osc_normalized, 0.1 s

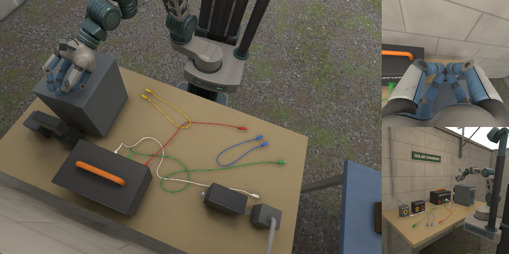R 591 -388 355, 80 -34 -50, -56 -74 -39, 12, tips 0 -16 157, 15 0 158, 0 15 157, -15 0 157. Base. Camera 858 53 922, -43 -4 -90, -27 96 9

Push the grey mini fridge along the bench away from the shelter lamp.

[-0.035, -0.158, 0.034, 0.006, 0.008, 0.051, 0.85, 0.000, 0.000, 0.000, 0.000, 0.000, 0.000, 0.000, 0.000, 0.000, 0.000, 0.000, 0.000, 0.000, 0.000, 0.000]
